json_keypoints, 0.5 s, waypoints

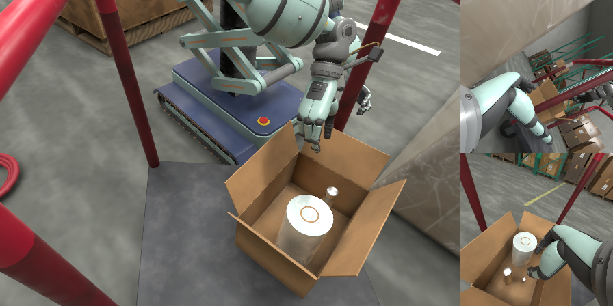R 594 -294 489, 27 13 -96, 18 -98 -8, 20, tips 15 22 124, 15 71 125, 7 44 74, -10 41 66. L 466 106 338, -11 -98 17, -99 11 3, 96, tips 15 12 123, 21 -106 124, 4 -106 125, -13 -107 122. Camera 777 -740 935, -49 45 -75, 66 75 1
{"right": {"points": [562.4, -309.4, 603.6, 590.8, -274.6, 490.6, 597.8, -313.9, 487.3], "thumb": [14.9, 22.4, 124.3], "index": [15.2, 71.3, 125.4], "middle": [6.6, 43.5, 74.4], "ring": [-10.1, 40.7, 65.9]}, "left": {"points": [478.7, 223.6, 316.7, 408.3, 112.7, 339.5, 523.5, 99.6, 335.7], "thumb": [15.1, 12.0, 123.1], "index": [21.1, -105.6, 124.2], "middle": [4.0, -106.2, 125.3], "ring": [-12.6, -106.9, 121.5]}}

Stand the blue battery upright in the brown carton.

{"done": true}
